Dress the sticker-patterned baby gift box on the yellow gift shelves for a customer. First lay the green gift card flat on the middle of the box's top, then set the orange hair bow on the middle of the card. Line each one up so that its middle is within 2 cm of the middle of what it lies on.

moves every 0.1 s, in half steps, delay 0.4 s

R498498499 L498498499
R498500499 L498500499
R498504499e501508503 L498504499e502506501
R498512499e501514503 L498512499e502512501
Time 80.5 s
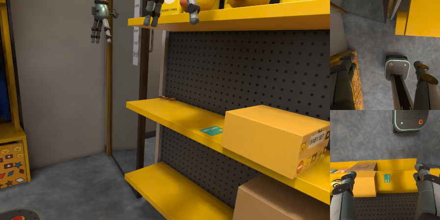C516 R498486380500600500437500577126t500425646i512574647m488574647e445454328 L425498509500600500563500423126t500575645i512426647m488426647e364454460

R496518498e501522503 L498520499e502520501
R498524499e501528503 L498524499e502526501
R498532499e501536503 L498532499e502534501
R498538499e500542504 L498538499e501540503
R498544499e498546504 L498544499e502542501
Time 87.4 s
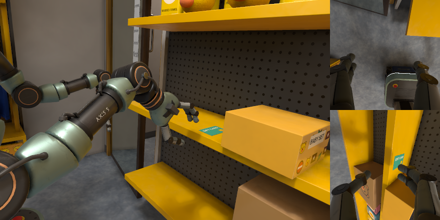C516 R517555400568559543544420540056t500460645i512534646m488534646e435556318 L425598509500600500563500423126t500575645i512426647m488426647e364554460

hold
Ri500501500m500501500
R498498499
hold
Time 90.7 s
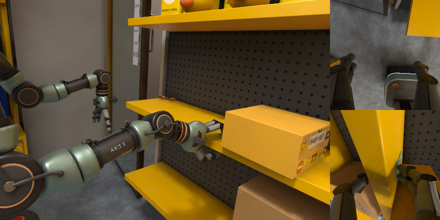C516 R544570404584534542531406516055t500463645i512536646m488536646e434559328 L425598509500600500563500423126t500575645i512426647m488426647e364554460

Ri500497500m500497500
R498498499
hold
Ri500498500m500498500
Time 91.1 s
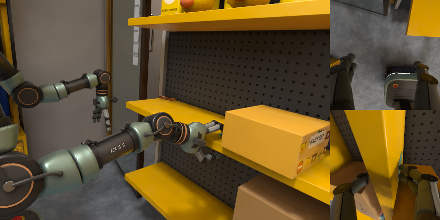C516 R544570404584534542531406516057t500463645i512537646m488537646e435559328 L425598509500600500563500423126t500575645i512426647m488426647e364554460

R496498498
R483498494
R467498491i500498500
R457498489m500498500
R455498488i500497500
R457500489
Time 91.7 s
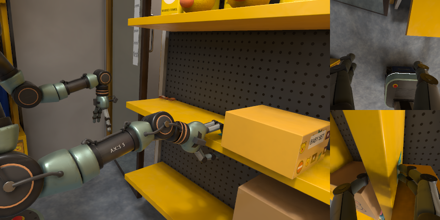C516 R543570404584534542531406516056t500463645i512537646m488537646e434559328 L425598509500600500563500423126t500575645i512426647m488426647e364554460

R463498490
R477492494
R490484498
Ri500499500
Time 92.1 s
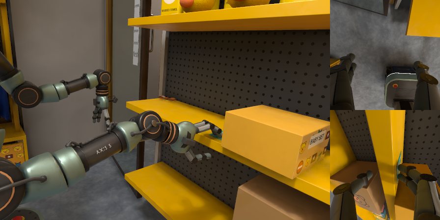C516 R534569402584534542531406516055t500463645i512536647m488536647e427560323 L425598509500600500563500423126t500575645i512426647m488426647e364554460

R500490500i500501500m500501500
Ri500502500
hold
R501498503
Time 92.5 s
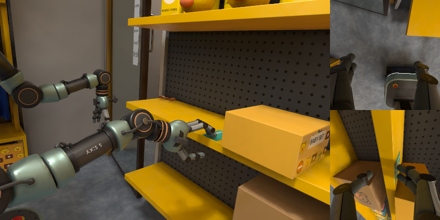C516 R531568401584535542531406516054t500463645i512534647m488535647e426560321 L425598509500600500563500423126t500575645i512426647m488426647e364554460

R512498508
R524496515503498499500
R529494518
R526496514
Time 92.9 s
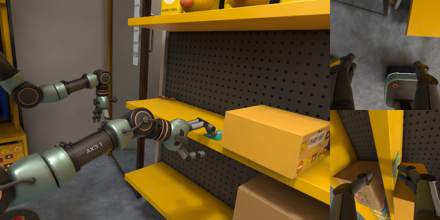C516 R531568401584535542531406516055t500463645i512536647m488536646e426560322 L425598509500600500563500423126t500575645i512426647m488426647e364554460

R516496509
hold
hold
hold
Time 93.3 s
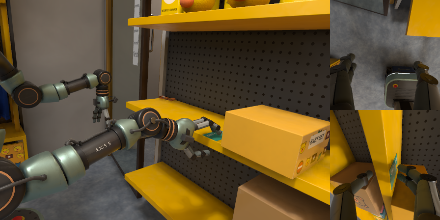C516 R537567404584534543530406515055t500463645i512536647m488536646e430560326 L425598509500600500563500423126t500575645i512426647m488426647e364554460

R498500499
R498504499
R498508499
R498508499
R500508500
